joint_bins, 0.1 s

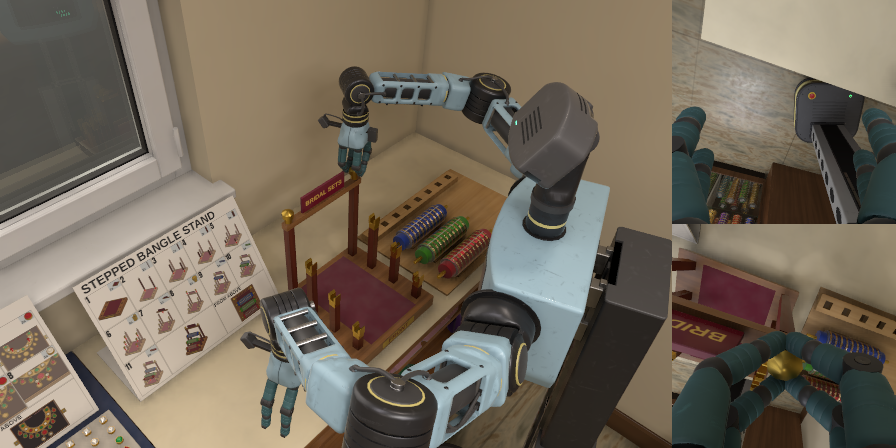R joints 99 53 -87 91 -84 100 -53, 509 -272 324, 0 0 -100, 4 -100 0, 0, tips 19 -5 130, 19 8 130, -19 7 130, -19 -5 130. L joints -17 120 11 129 -71 66 -48, 368 300 256, 0 0 -100, 0 -100 0, 112, tips 19 66 131, 19 -66 131, -19 -66 131, -19 66 131. Torso joints 812. Base. Camera 50 791 1174, 32 -67 -66, -90 -43 0

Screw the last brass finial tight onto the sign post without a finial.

129 127 127 127 129 128 169 0 128 128 128 128 128 128 128 128 128 128 128 128 128 128 128 128 128 128 128 255 128 128 128 128 128 128 128 128 128 128 128 128 128 128 128 128
